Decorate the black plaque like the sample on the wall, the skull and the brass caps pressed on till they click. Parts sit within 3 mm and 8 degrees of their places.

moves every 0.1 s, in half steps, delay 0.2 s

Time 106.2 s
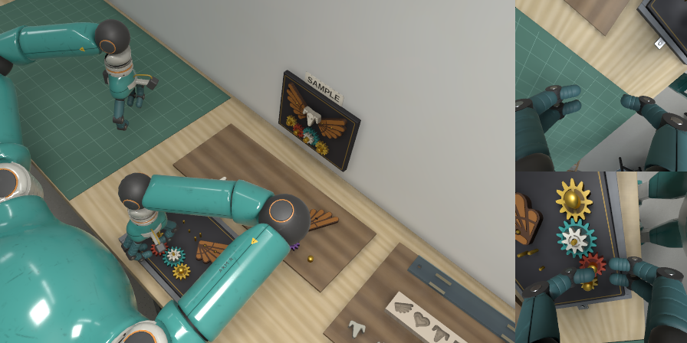C552 R451761392501600501418502443018t500483626i512518631m488518631e522692370 L431727467500600500484500401052t500535632i512466633m488466633e360689469

R502486501t500469508e504486493
R507478504499504502500t500479504
R519470505499524502500t500505497
R532470508499548502500t500513495
R542478511500562500500t500512496
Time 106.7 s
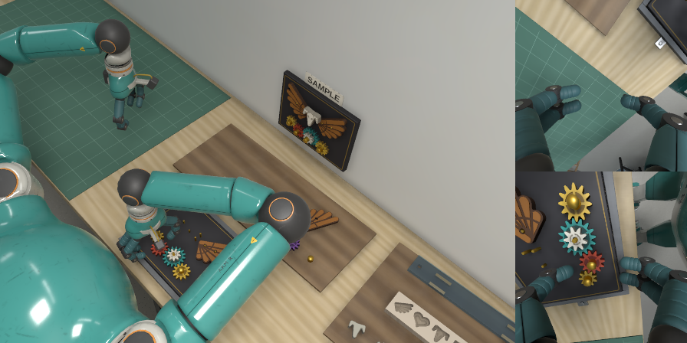C552 R452757392501600500416501445064t500452636i512532632m488533632e522688368 L431727467500600500484500401052t500535632i512466633m488466633e360689469

R547488512501568498500
R548492514500572500500t500503499e522484464
R547494515500572500500e521486465
R547496515500570500500e517486467
R547496512500570500500
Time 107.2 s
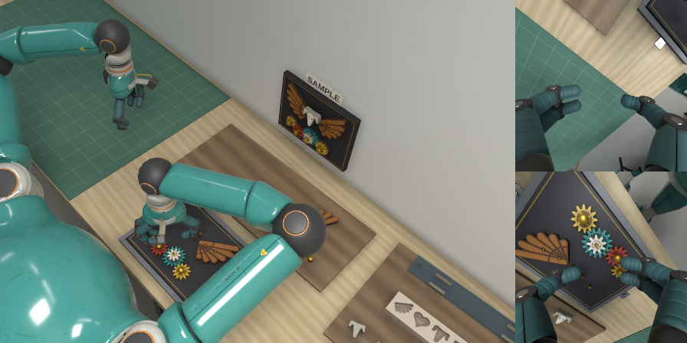C552 R462752395500600500400500497050t500465631i512533632m488533632e528685360 L431727467500600500484500401052t500535632i512466633m488466633e360689469

R548496514501572498500
R548498514501572498500
R547498512500570500500
R547498512500570500500e510492475
R548500514501570498500e507488475
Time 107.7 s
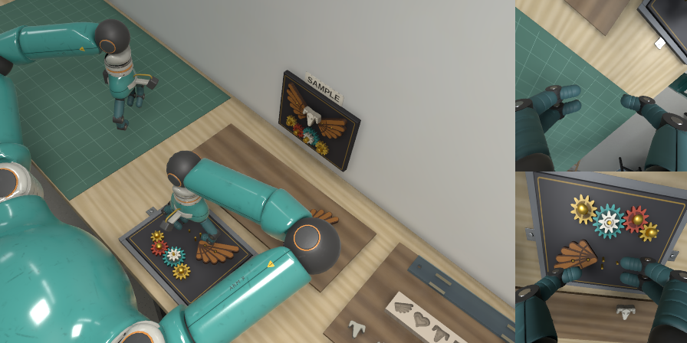C552 R475751399500600500420500561049t500466631i512533632m488533632e532683351 L431727467500600500484500401052t500535632i512466633m488466633e360689469

R548500514501570498500
R548500514500572500500
R547498512500572500500
R547500512501570498500e504492483
R548500514501570498500e501492486
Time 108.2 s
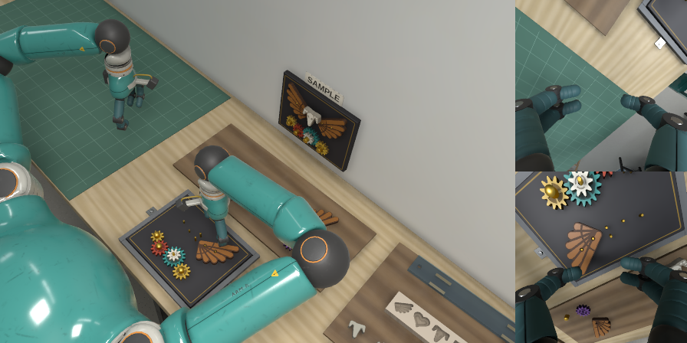C552 R488751402500600500476500597049t500466631i512533632m488533632e535681345 L431727467500600500484500401052t500535632i512466633m488466633e360689469

R547500515501572498500e503494487
R548502514500572500500e503498490
R548502514500570500500e502496491
R547502512501570498500
R545500514501570498500
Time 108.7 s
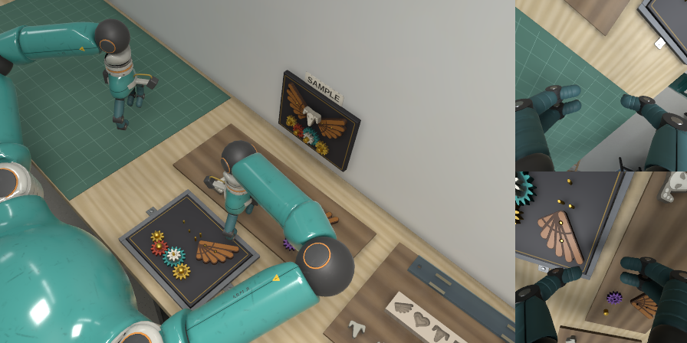C552 R501751406500600500542500591049t500466631i512533632m488533632e536680341 L431727467500600500484500401052t500535632i512466633m488466633e360689469

R545502514501570498500
R548504514500572500500
R548504514500572500500e498496499
R547504512501570498500e496494502
R545502514501570498500e497498503
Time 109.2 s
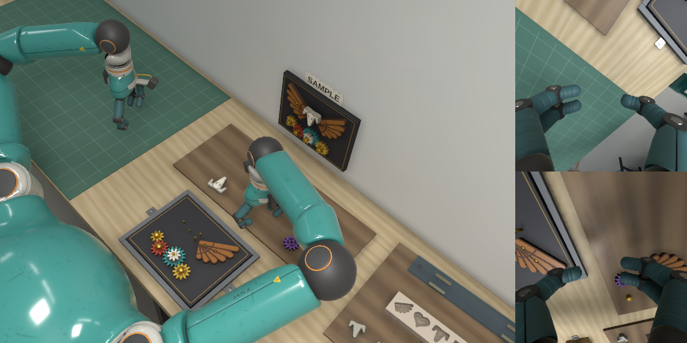C552 R514752410500600500590500544049t500466631i512533632m488533632e537681340 L431727467500600500484500401052t500535632i512466633m488466633e360689469

R547504512501570498500e498500506
R547506512501570498500
R547506512500570500500
R548508514500572500500
R548508514501572498500e496502515
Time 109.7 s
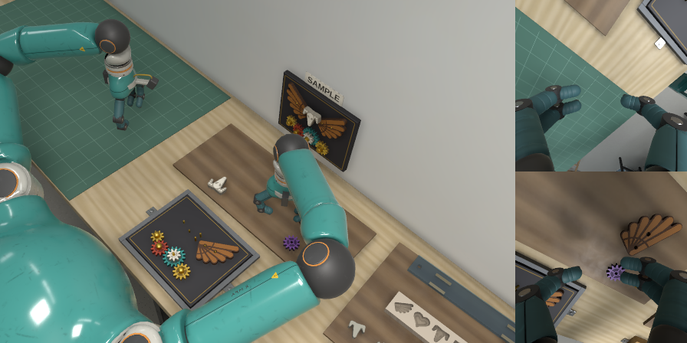C552 R527753414500600500598500479049t500466631i512533632m488533632e536680341 L431727467500600500484500401052t500535632i512466633m488466633e360689469

R545508514500570497500e495502516
R545508514501570498500e496506517
R547514512501568498500e496508517
R538518510501556498500
R526520509500542500500
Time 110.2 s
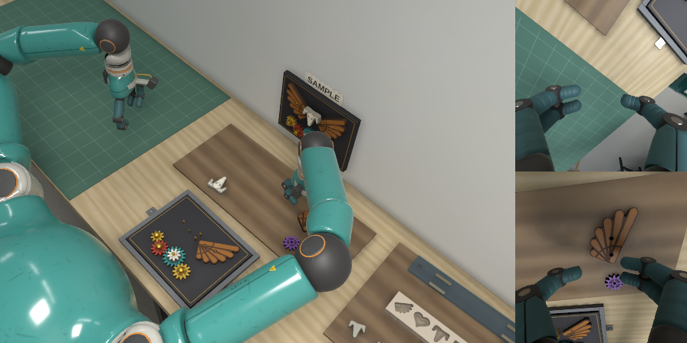C552 R540755418500600500563500422049t500466631i512533632m488533632e535682344 L431727467500600500484500401052t500535632i512466633m488466633e360689469

R515514504500524500500
hold
R500500500
hold
R500502500
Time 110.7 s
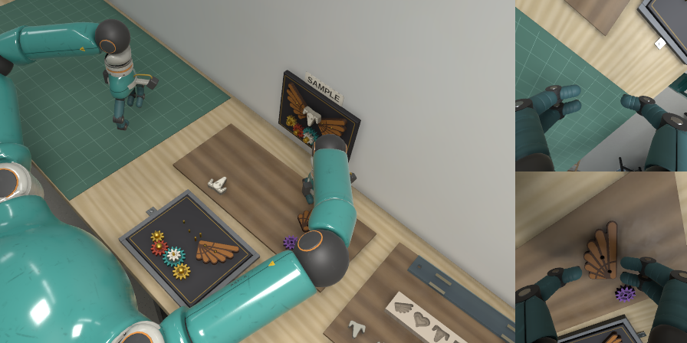C552 R546758419500600500534500406049t500466631i512533632m488533632e535684347 L431727467500600500484500401052t500535632i512466633m488466633e360689469

R500510500
R500520500
R499526502
R499524502
R500518500
R500512500
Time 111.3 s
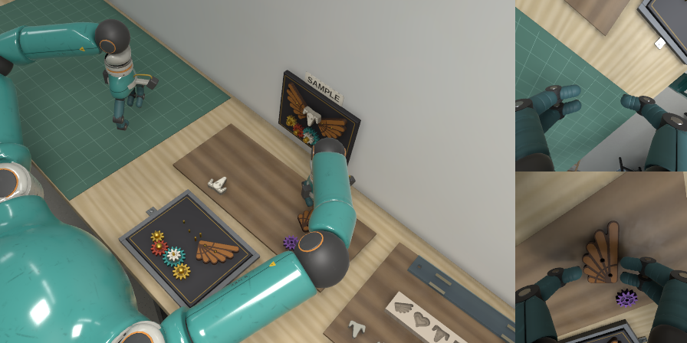C552 R546762420500600500535500406049t500466631i512533632m488533632e535686348 L431727467500600500484500401052t500535632i512466633m488466633e360689469

R500508500
hold
hold
hold
Rt500504499i500495499m500495499
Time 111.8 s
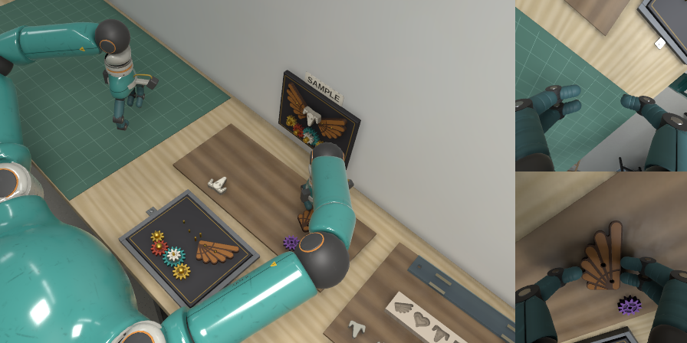C552 R546765420500600500535500406049t500466631i512533632m488533632e536687348 L431727467500600500484500401052t500535632i512466633m488466633e360689469

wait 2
Rt500501499i500500499m500500499
Rt500503499i500499499m500499499
Rt500505498i500497498m500497498
hold
Rt500505498i500496499m500496499
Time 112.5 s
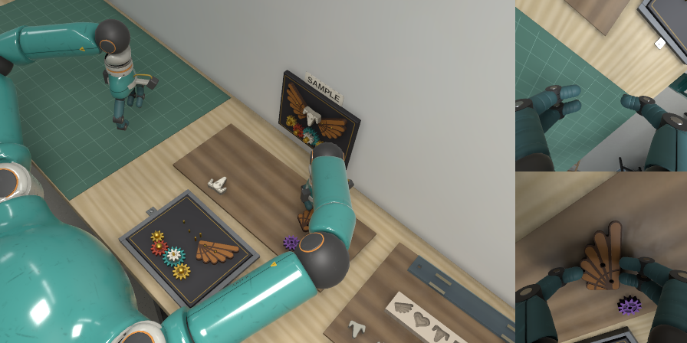C552 R546765420500600500535500406046t500467630i512531631m488531631e536687348 L431727467500600500484500401052t500535632i512466633m488466633e360689469

R500496500
R500490500t500505497
R500480500
R500470500500498500500
R478462498500488500500
R445460494500474500500e490464490
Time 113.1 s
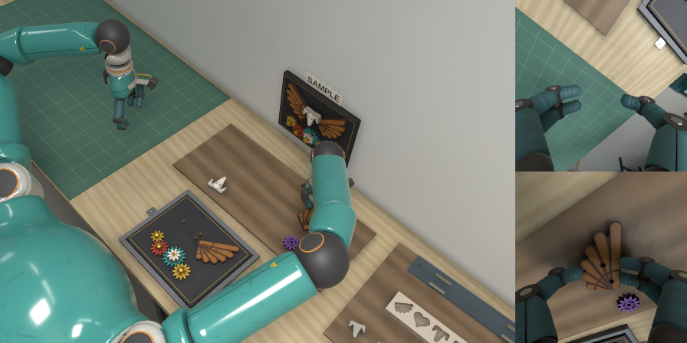C552 R546763420500600500535500406046t500468630i512531631m488531631e536687348 L431727467500600500484500401052t500535632i512466633m488466633e360689469

R414466492500458500500
R395474489500448500500
R385482489500444500500
R384486490499444502500
R380490489499442502500e479478516
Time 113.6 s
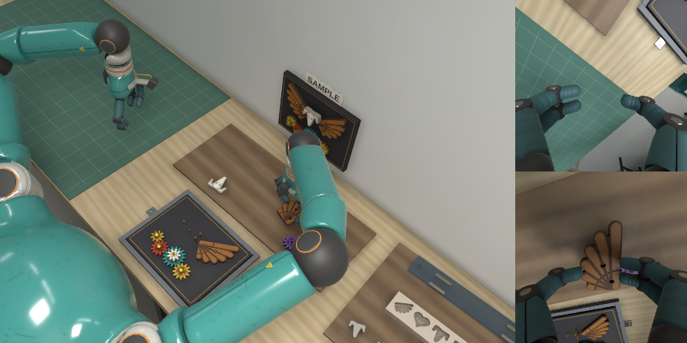C552 R526754417501600501565500424046t500468629i512531631m488531631e533678345 L431727467500600500484500401052t500535632i512466633m488466633e360689469

R381492488499442502500e474476523
R381496488499442502500
R382498489499442502500
R382502489499442502500
R381506488499442502500
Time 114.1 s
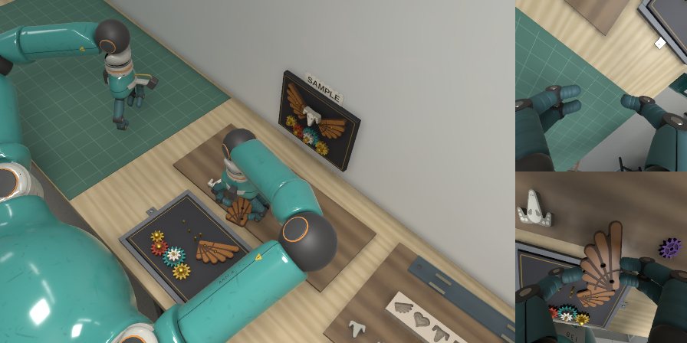C552 R497752414501600500593499464046t500468629i512531631m488531631e528673349 L431727467500600500484500401052t500535632i512466633m488466633e360689469

R398514489500450500500e463496545
R422526491502462501500e467502540
R453532495500476503500
R481532498
R497522500500498500500
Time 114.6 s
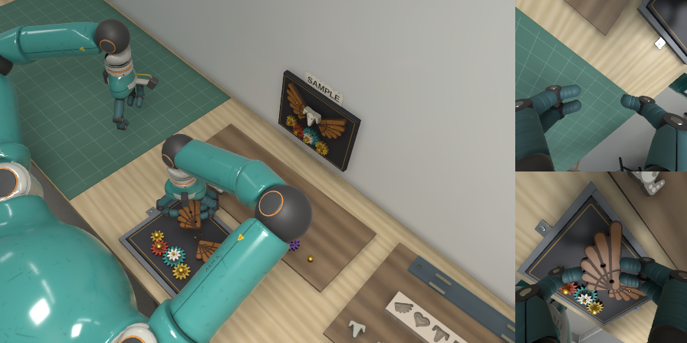C552 R467756411501600500599499514046t500468629i512531631m488531631e518673363 L431727467500600500484500401052t500535632i512466633m488466633e360689469

R500510500500500500500
hold
hold
hold
R499502502501500498500
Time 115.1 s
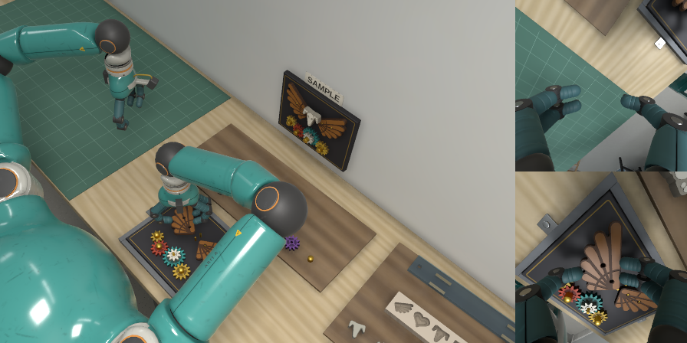C552 R466760411500600500599500516046t500468629i512531631m488531631e518675364 L431727467500600500484500401052t500535632i512466633m488466633e360689469

R497504503504502495500
R497506500
R498508499
R500508500
R502508501
R502512501
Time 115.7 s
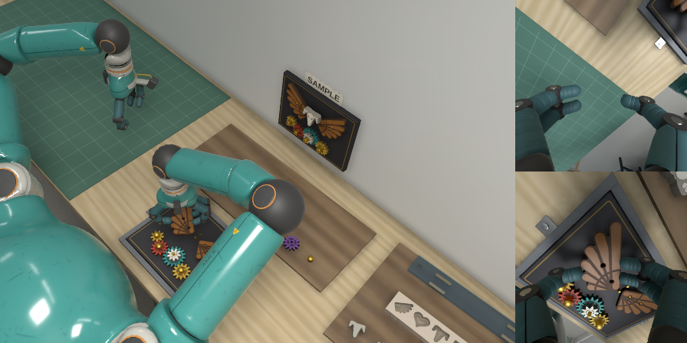C552 R465761411502600502599497515046t500468629i512531631m488531631e517674365 L431727467500600500484500401052t500535632i512466633m488466633e360689469

R500514500
hold
R500502500
hold
hold
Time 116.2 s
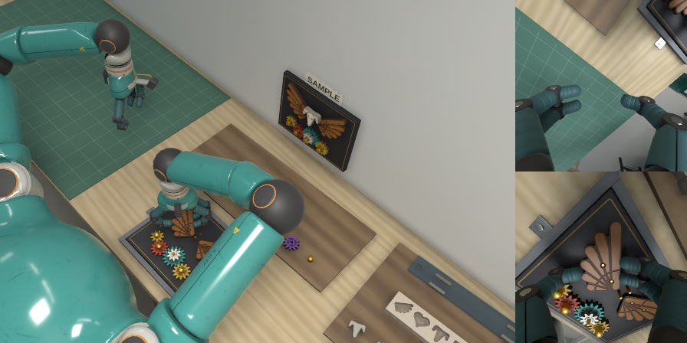C552 R466764411502600501599497515046t500468629i512531631m488531631e517676366 L431727467500600500484500401052t500535632i512466633m488466633e360689469

Rt500502499i500498499m500498499 L512506495500484500500t500499498i500502498m500502498
Rt500501500i500499500m500499500 L526510490500464500500
Rt500498503i500502501m500502501 L538516485500448500500i500501499m500501499
R500496500t500499502 L546520481500436500500
R500486500 L552524481500430500500e549494509
R501470498i500502502m500502502 L552524481499428502500e549490506
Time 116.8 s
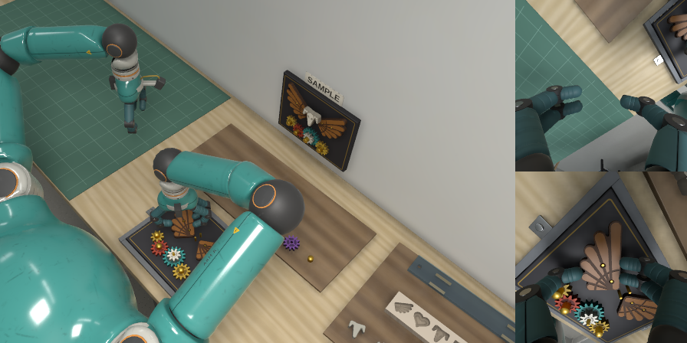C552 R466764411502600501599497515047t500467630i512531631m488531631e517676366 L436729465500600500507500400049t500534630i512468631m488468631e364689471

R512450492t500499500 L552522478500428500500e549496506
R525436482i500501501 L552522478500428500500e549500506
R552436462 L551524479500428500500e550502505
R575444443499500502500e562492409 L553524479500428500500e548500501
R590454434e571512398 L553526479500428500500e550500499
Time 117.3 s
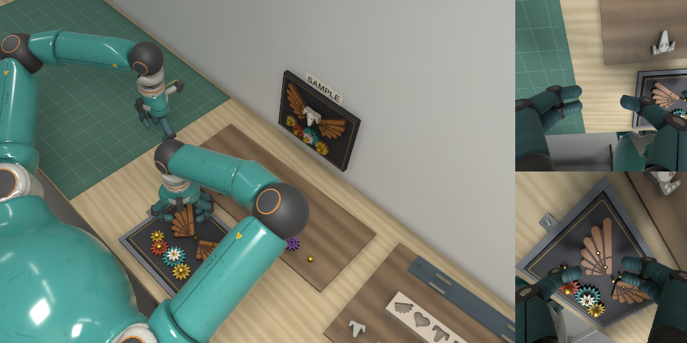C552 R468754409502600502599497515051t500466632i512534633m488534633e519671360 L450735459499600500568501426049t500534630i512468632m488468631e378688473

R594460432 L553524479500428500500e551498498
R593462431497500500500 L551526479500428500500e552500496
R593462431 L551526479500428500500e551500495
R591466433 L551528479500428500500e550498492
R593468431497500500500 L552528481500428500500
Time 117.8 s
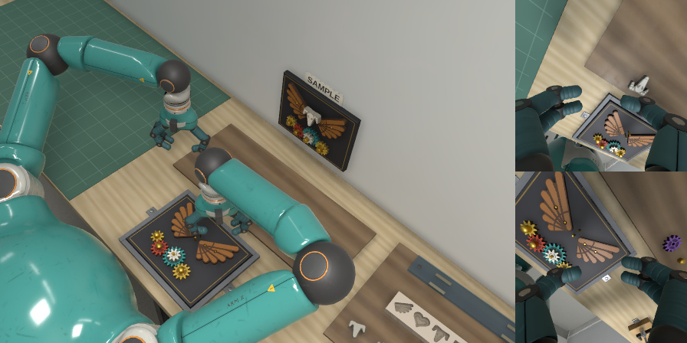C552 R492741392501600502599498515052t500465631i512534633m488534633e535672331 L465742453500600500599500485049t500534630i512468632m488468631e393688473

R593468431 L552530481500430500500
R594470430 L551532479500428500500
R594472430497500500500 L551536479500430500500
R591474433 L548538480500434500500
R579482441 L535538485500450500500
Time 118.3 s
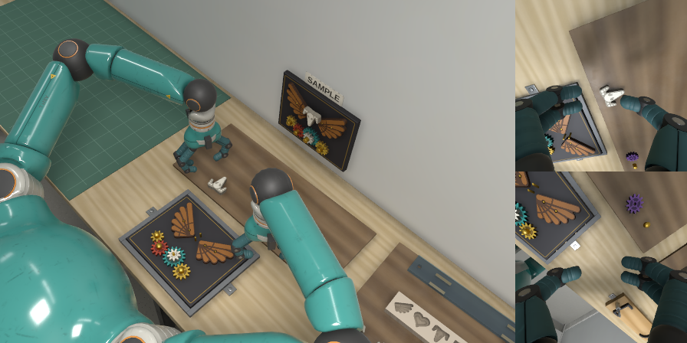C552 R517732373501600501599499516052t500465631i512534633m488534633e539679301 L479751448500600500586500550049t500534630i512468632m488468631e408689470

R561490454 L522532492500468500500
R533494475 L510518498500484500500
hold
hold
hold
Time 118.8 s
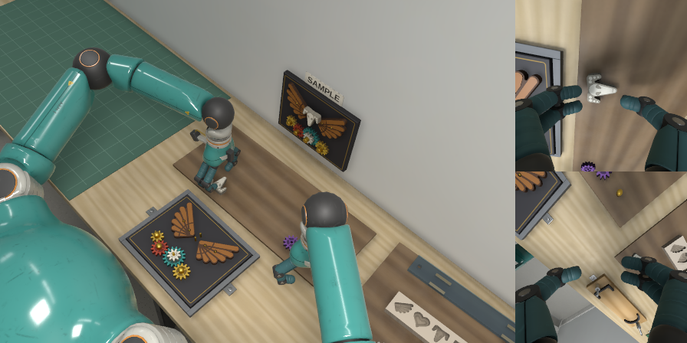C552 R535727359500600501599500516052t500465631i512534633m488534633e537685286 L487759445499600500560500580049t500534630i512468632m488468631e417692467

L499508502
R500500500499502502500 L499518502
L499522502
R500500500500500500500 L500522500501502498500
L500518500
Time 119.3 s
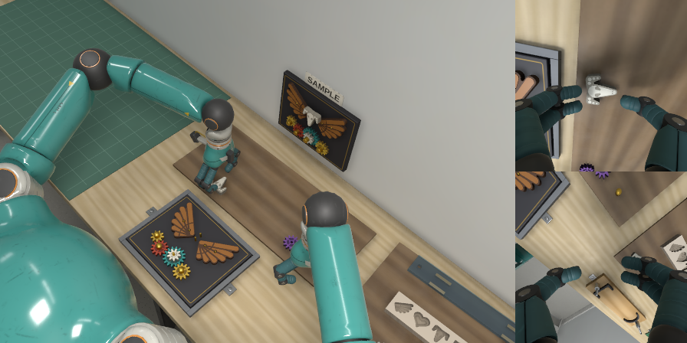C552 R535727359500600500599500515052t500465631i512534633m488534633e537685286 L487761445500600500560500580049t500534630i512468632m488468631e417693467

R500500500 L500514500500500500500
hold
hold
hold
Lt500496499i500505499m500505499
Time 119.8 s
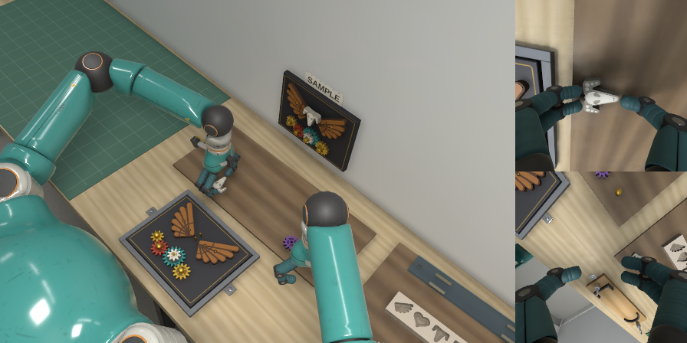C552 R535727359500600500599500515052t500465631i512534633m488534633e537685286 L487765445500600500561500580049t500534630i512468632m488468631e417695468

hold
hold
Lt500495500i500505500m500505500
Lt500498500i500501500m500501500
Lt500495499i500503499m500502499
L500496500m500502499
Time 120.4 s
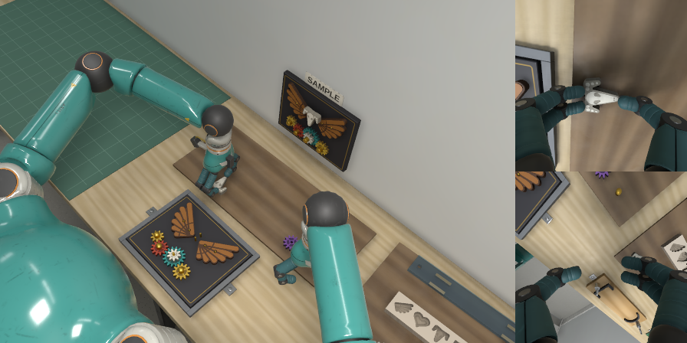C552 R535727359500600500599500515052t500465631i512534633m488534633e537685286 L487765445500600500560499580041t500530629i512472631m488472631e417695468

L500486500t500495498
L500472497500508500500t500494498m500503499e495480496
R500500500 L498460490500520500500
L496460483500538500500t500494498i500505499m500505499
L495472475500556500500
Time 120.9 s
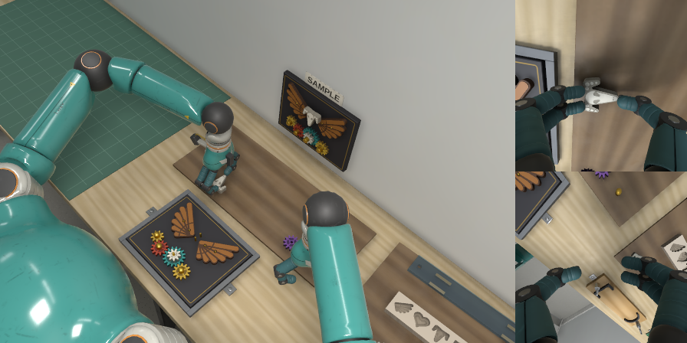C552 R535727359500600500599500515052t500465631i512534633m488534633e537685286 L487760444500600500564500577041t500529630i512472631m488471631e417691467

L493482471500566500500t500493497i500506498m500506498
L493486468500568500500
L493490468500570500500t500492496i500507497m500507497
L493492468498570499500e504500498
L491492470498570499500t500490496e505498497
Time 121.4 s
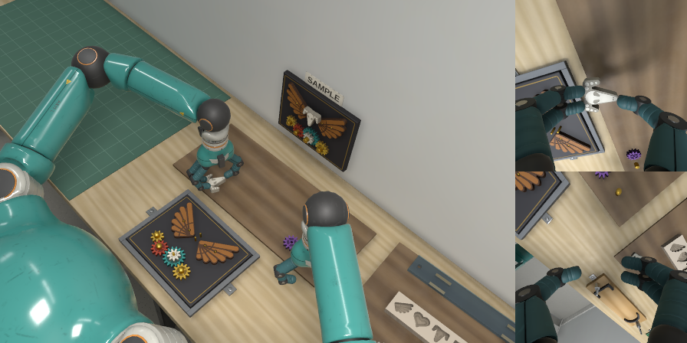C552 R535727359500600500599500515052t500465631i512534633m488534633e537685286 L485754438500600501593500538041t500529630i512472631m488471631e417691467

L493492471500570500500e505498497
L491494470500570500500t500489496i500508497m500508497
L493494468500568500500
L494496469500568500500t500488495i500509497m500509497
L493498471500568500500
